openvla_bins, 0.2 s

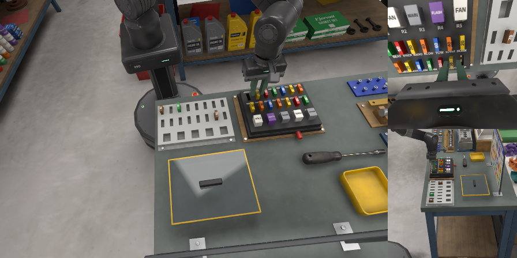R 206 -124 666, 9 51 85, -99 12 3, 19. Base. Camera 588, -9 -51 -86

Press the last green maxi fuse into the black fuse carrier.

107 124 119 128 128 128 43 128 128 128
